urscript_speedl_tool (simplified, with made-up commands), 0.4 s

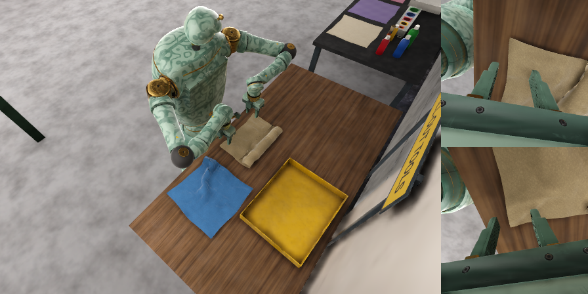R -27 1060 747, 1 100 0, 75 -1 -66, 48. L 127 1057 920, -1 100 -1, 75 0 -66, 48. Base. Camera 1106, -4 83 55, 100 5 0

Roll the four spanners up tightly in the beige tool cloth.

right: speedl(in_tool([0.013, 0.012, 0.068, 0.02, 0.00, 0.00]), a=5)
right: rq_move(143)
left: speedl(in_tool([0.008, 0.009, 0.070, 0.00, 0.00, 0.00]), a=5)
left: rq_move(143)
set_base([0.000, 0.000, 0.000])
